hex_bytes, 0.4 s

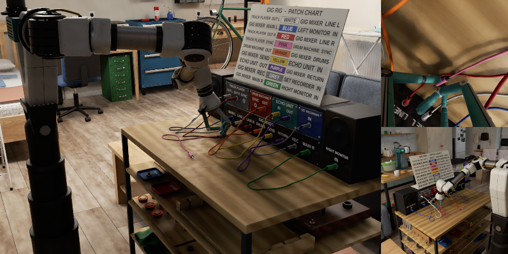R 112 586 1603, 31 95 8, -59 13 80, 36, tips 0 -15 168, -38 -22 123, -13 7 168. Base. Camera 569, -1 31 95, 100 2 0

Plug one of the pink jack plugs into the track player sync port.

87181D7DD800800800CC5800800800800800800800800800800800800
